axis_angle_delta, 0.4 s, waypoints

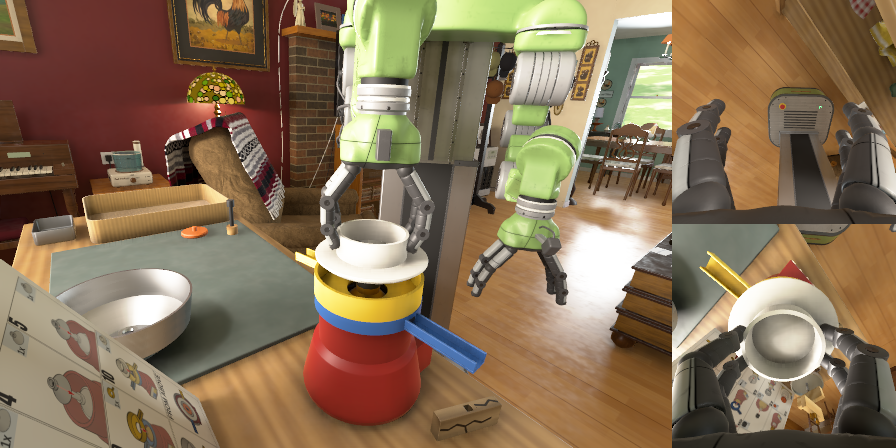R 562 -151 236, 0 0 -100, -9 100 0, 78, tips 19 -48 147, 18 46 147, -18 47 147, -18 -48 147. L 368 123 73, 0 0 -100, 0 -100 0, 126, tips 18 74 147, 18 -74 147, -18 -74 147, -18 74 147. Base. Camera 970 -150 395, -93 -11 -34, -13 99 4

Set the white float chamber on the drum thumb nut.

right position: -0.2 0.0 -2.4; gripper: 6.5; thumb: 0.0 -0.1 0.0; index: 0.0 0.1 0.0; middle: 0.0 0.1 0.0; ring: 0.0 -0.1 0.0
left position: 0.0 0.0 0.0; rotation: 0.98 0.18 0.04 0.1
base: 0.0 0.0 0.0
